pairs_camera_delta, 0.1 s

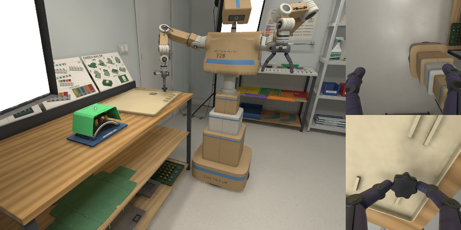R -69 -226 1658, 1 93 37, -3 -37 93, 38, tips 0 -27 146, 0 28 146. L 592 -256 1128, 2 92 38, -89 -16 42, 126, tips 0 75 146, 0 -74 147. Base. Camera 485, -2 -93 -38

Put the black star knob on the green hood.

R: position x=+0 y=-49 z=-20 rotation rx=+0.3 ry=+0.0 rz=-0.1 grip=-15 thumb thumb_x=+0 thumb_y=+16 thumb_z=-5 index index_x=+0 index_y=-24 index_z=-8 | L: position x=+0 y=+0 z=+0 | base forward=+0 left=+0 turn_left=+0.0
